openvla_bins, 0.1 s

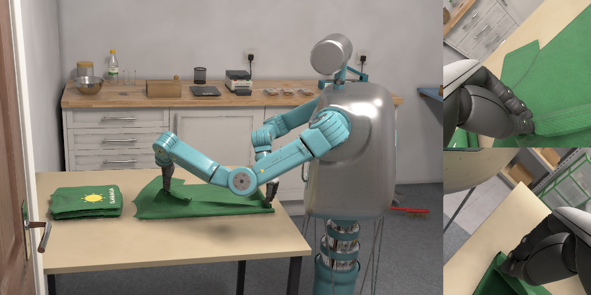R 173 186 1845, -5 94 35, 20 35 -92, 0, tips 12 46 123, 21 43 123, 1 51 126. L -194 136 1821, -4 94 35, 21 35 -91, 0, tips 15 -38 126, 21 -50 126, 8 -50 125. Base. Camera 856, 5 -94 -35

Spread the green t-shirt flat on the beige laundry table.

127 130 130 128 128 128 0 128 128 128 128 128 128 128 128 128 128 132 133 128 128 128 0 128 128 128 128 128 128 128 128 128 128 128 128
